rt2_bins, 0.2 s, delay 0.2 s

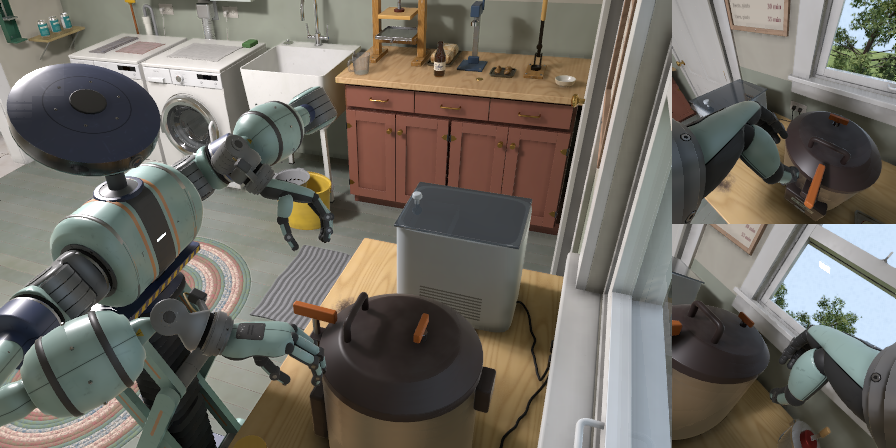R 546 -245 382, 38 12 -92, 86 30 40, 41, tips 15 19 124, 21 75 126, 4 76 126, -12 75 122. L 458 26 434, 38 -43 -82, -72 -69 3, 49, tips 15 -15 124, 21 -79 125, 4 -79 125, -12 -80 122. Camera 846 -780 1061, -32 77 -55, 94 34 -6

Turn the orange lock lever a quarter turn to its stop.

0 128 128 128 128 128 128 145 128 128 128 128 128 128 128 128 128 128 128 128 131 115 111 144 140 140 126 128 128 128 128 128 128 128 128 128 128 128 128
